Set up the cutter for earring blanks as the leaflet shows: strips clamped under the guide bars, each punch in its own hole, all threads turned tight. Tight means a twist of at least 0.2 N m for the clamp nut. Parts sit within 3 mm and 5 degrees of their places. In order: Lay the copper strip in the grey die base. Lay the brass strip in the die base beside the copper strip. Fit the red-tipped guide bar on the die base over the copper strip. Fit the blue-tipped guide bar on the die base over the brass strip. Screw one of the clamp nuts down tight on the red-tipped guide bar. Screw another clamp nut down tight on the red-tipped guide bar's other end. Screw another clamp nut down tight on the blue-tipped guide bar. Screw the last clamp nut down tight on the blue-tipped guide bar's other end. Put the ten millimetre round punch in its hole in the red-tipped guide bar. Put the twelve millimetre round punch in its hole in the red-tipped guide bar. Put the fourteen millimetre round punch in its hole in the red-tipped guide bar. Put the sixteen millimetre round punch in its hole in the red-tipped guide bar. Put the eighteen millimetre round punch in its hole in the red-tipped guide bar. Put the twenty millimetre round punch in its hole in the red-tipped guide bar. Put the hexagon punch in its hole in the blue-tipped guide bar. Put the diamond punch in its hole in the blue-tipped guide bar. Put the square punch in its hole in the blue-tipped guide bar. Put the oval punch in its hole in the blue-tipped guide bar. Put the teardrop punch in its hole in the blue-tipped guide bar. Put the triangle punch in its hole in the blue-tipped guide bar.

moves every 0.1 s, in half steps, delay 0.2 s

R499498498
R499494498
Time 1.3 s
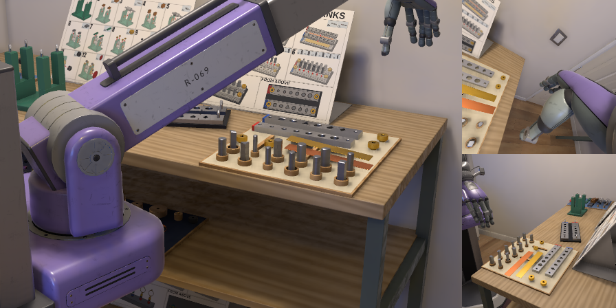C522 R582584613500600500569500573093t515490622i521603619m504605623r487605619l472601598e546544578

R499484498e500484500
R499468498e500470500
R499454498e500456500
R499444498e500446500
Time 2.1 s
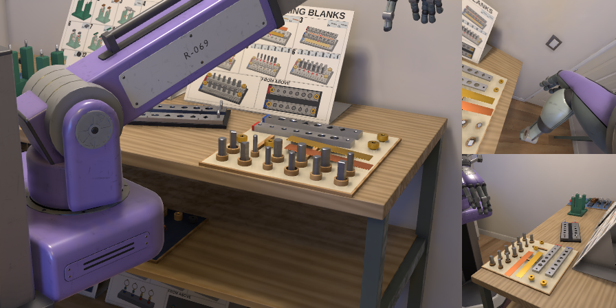C522 R582571613500600500569500573093t515490622i521603619m504605623r487605619l472601598e546532578

R499460498e500462500
R499460498e500462500
R499462498e500464500
R499466498e500466500
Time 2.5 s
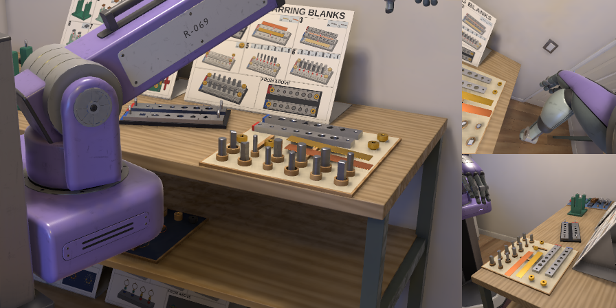C522 R582563613500600500569500573093t515490622i521603619m504605623r487605619l472601598e546524578

R499466498e498464501
R499470498e500470500
R499482498
hold
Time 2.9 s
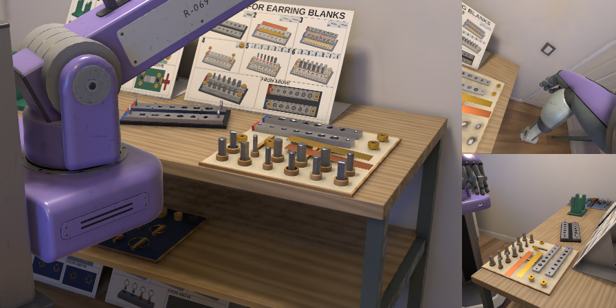C522 R582556613500600500569500573093t515490622i521603619m504605623r487605619l472601598e546517578

hold
R499496498
hold
hold
hold
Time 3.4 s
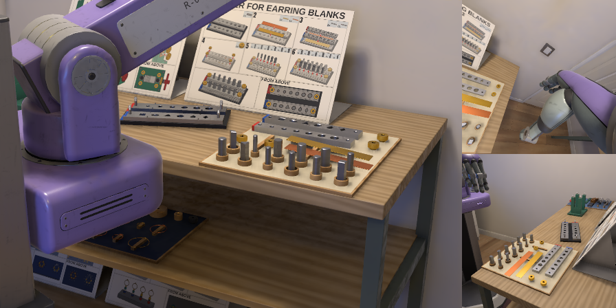C522 R582555613500600500569500573093t515490622i521603619m504605623r487605619l472601598e546514578

Rr500497501
Ri501500500m501500500r500478503l501490505
Ri502500500m502500500r501450493l503466506
Ri502500500r503435467l507442491
Rr503453460l508446473
Rr502477467l505468472
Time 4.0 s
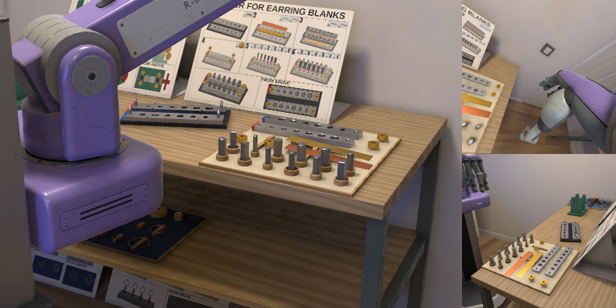C522 R582555613500600500569500573093t515490622i522603619m505605623r488581622l473589604e546514578

Rr501496489l504487478
Rr501499497l503497493
R496500500t500503500i500498501m500498500r501499496l502498494
R489504504500498500500t500506500i500495502m500494500
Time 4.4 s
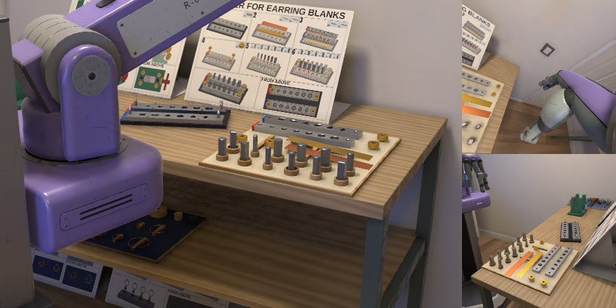C522 R582555613500600500569500573093t515490622i523603619m506605623r491532582l480534577e546514578

R474516516501494502500t500509500i500492502m500491500
R446540538503486501500t500510500i500491503m500489500
R418562559503480503500t500511500i500491502m500489500
R392582577504474505500t500511500i500492502m501489500
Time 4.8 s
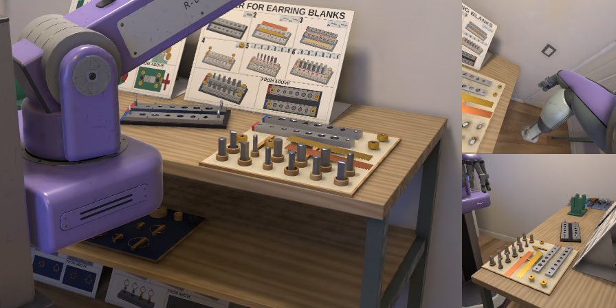C522 R579556615500600500568500574088t515496622i523598621m506599623r492532578l481532571e544516579

R386592584504472505500t500510500i500492501m501489500
R399596572504474505500t500508500i500491500m500489500
R424598554504480505500t500506500i500490500m500489500
R457598529t500505500i500490500m500495500
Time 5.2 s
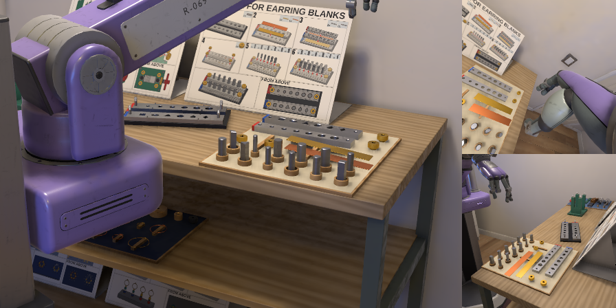C522 R560572629497600502554500584062t515509622i523588623m507585623r492531578l481532571e531530588

R483598511503496501500t500505500i500495500m500495500
R494596502t500506500i500496500
R499596498t500503499i500496500m500494499l501500499
R501598497t500496500i500499500m500499500l501500500
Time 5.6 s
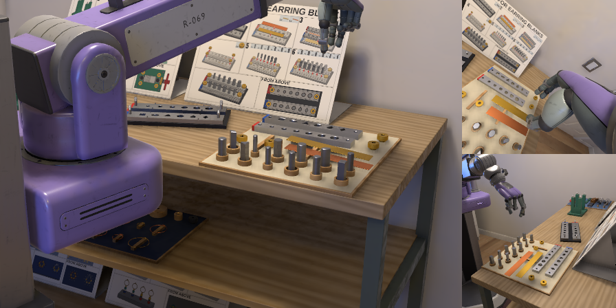C522 R549592637495600503547500589044t515516622i523576623m506576623r492531578l481532571e524547592

R501596497t500498500i500499500
R499598498t500502500
R499598498t501513498i500494499m500495499r500500499l500500499
R499596498t500501500i501500500m500501500l500501500
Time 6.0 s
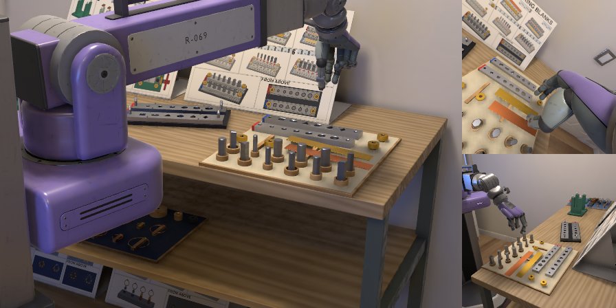C522 R549612638495600503546500589041t515517622i523574623m506573623r492531578l482532570e524564592

R501596497t499500500i500501500m500501500r499500500
R501584497l500500501
R499566498i500501500m500501500
R499542498
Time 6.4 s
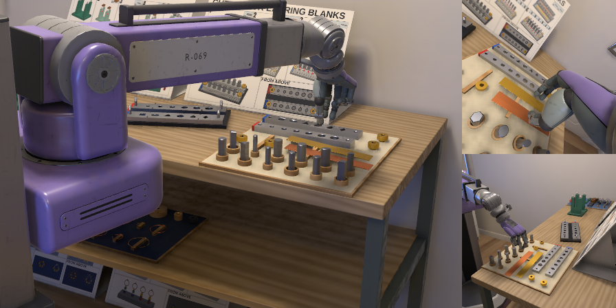C522 R549633638495600503546500589035t515522622i524572623m506572623r492532578l482533570e524580592

R499520498l501500500
hold
hold
hold
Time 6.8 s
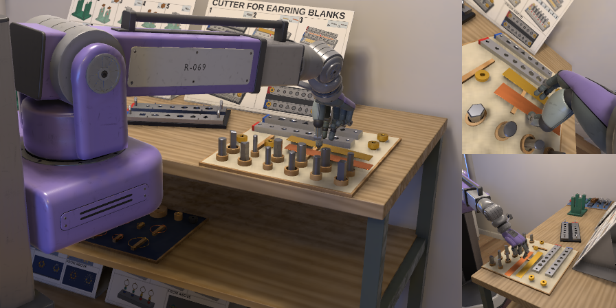C522 R549643638495600503546500589036t515521622i524573623m506573623r491531578l481532571e524589593

hold
hold
R500496496
hold
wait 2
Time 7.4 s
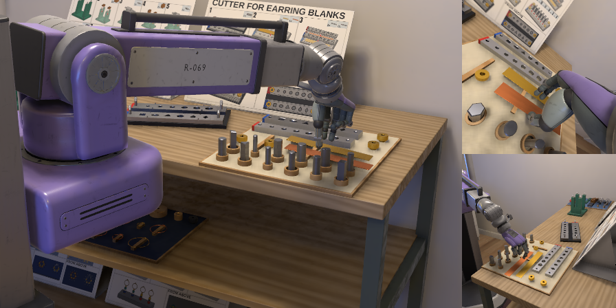C522 R549643637495600503546499589036t515521622i524573623m506573623r491531578l481532570e524589592

R499504498
R499512498
R499520498498500501500
R499524498
R499526498
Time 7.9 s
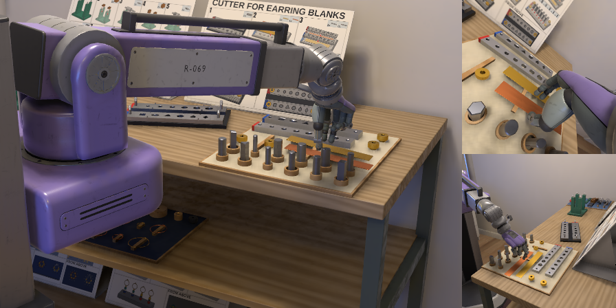C522 R549645637495600503546500589036t515521622i524573623m506573623r491531578l481532570e524590592

R499522498
R499516498
R499508498
R499504498
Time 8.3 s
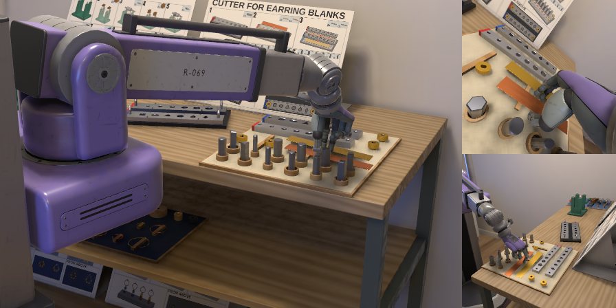C522 R549650637495600502546500589036t515521622i524573623m506573623r491531578l481532570e525594593

hold
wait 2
Rt500503500i500497500m500497500
Rt500505500i500495500m500495500
hold
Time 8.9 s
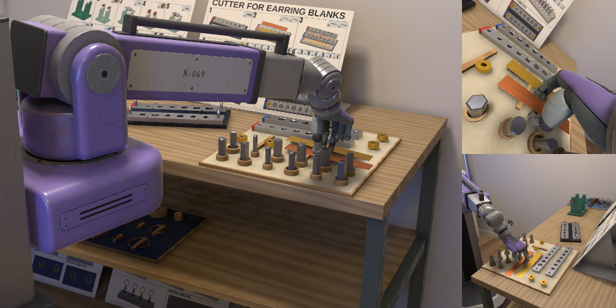C522 R549651637495600502546500589036t515521622i524573623m506573623r491531578l481532570e524595593

Rt500504500i500495500m500495500
Rt500503500i500495500m500495500
Rt500499500i500499500m500499500
Rt501505499i499498500m500498499r500500498l501500499
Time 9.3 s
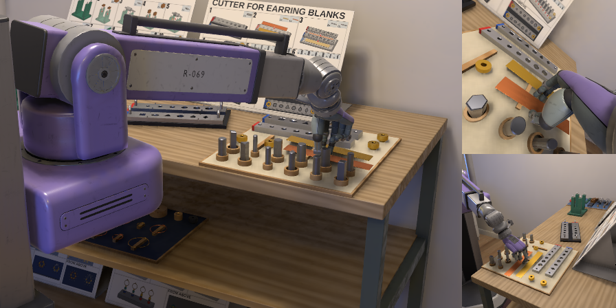C522 R549651637495600502546500589028t515526622i524568623m506569623r491531578l481532570e524595593

Rt501508498i499498499m500497498r501499496l501499497
Rt501509498i500496499m500495499l502499496
Ri500495499r500499496l502499496
R499498498r500499496l501500497
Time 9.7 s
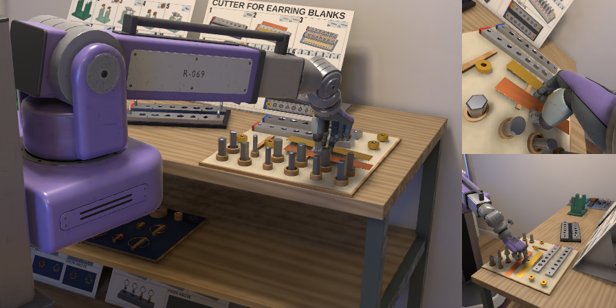C522 R549650637495600502546500589024t515528621i523567623m507567622r491531576l482532568e524595593

R499498498r500499496l501500497
R499494498t500505499m499497499r500499496l501500497
R501490497t501506498i499497499m499496498r500499496l501500497
R501482497t501507498i499497499r500499496l501500497
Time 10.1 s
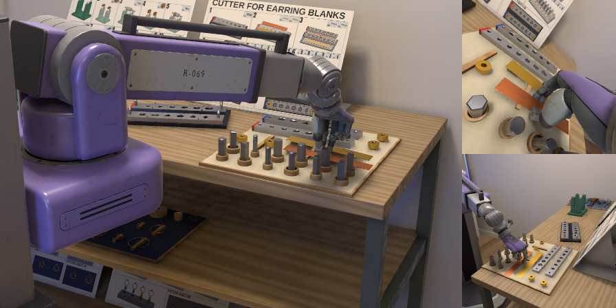C522 R549650637495600502546500589018t515531621i524564623m507565623r492530572l483531564e524595593

R499470498t501507497m500496498r500499496l501500497
R499464498t501507498r500499496l501500497
R499462498i500499500r500500496
R501470497l500500498
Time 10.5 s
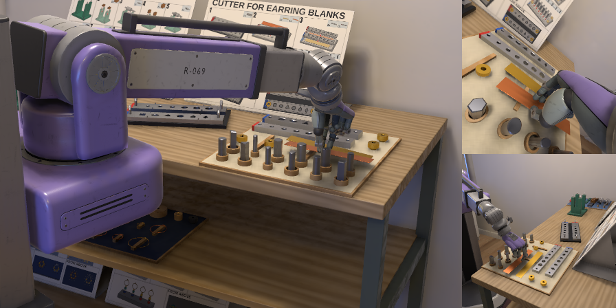C522 R549646637495600502546500589014t516534620i523560621m506565622r492529568l483531560e524592592

Rr500500497
Rm500494498
hold
hold
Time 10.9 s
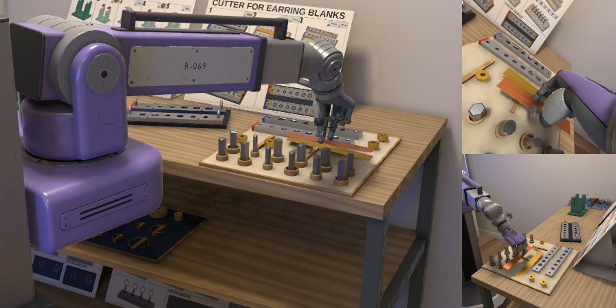C522 R549641637495600502546500589013t516534620i523560622m506566622r492528565l483531557e524587592

R496488501
R489476506
R475458520500498500500
R458446535502494499500
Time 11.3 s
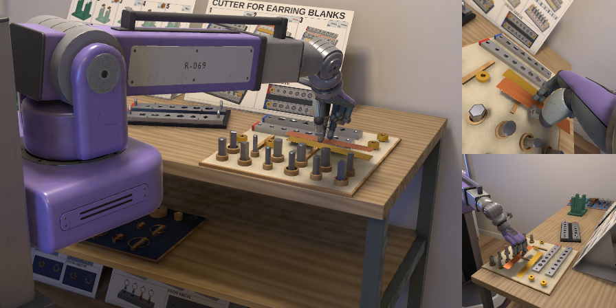C522 R549640637495600502546500589013t516534620i523560622m506566622r492528564l483531557e524587593

R435452554502492499500
R418472567500490500500
R409488577501488502500
R404494581501486502500
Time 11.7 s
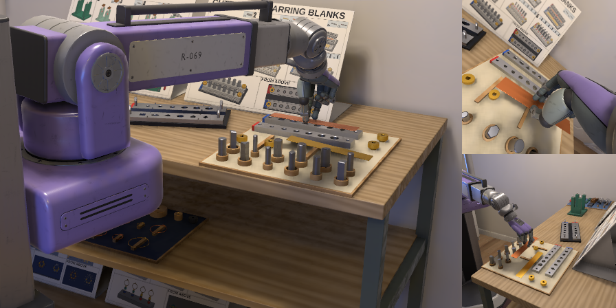C522 R539632646495600502543500590013t516534620i523560622m506566622r492528564l483531557e518580598

R401496582503486501500
R401498582502488499500
R403498582500488500500
R401496582501486502500
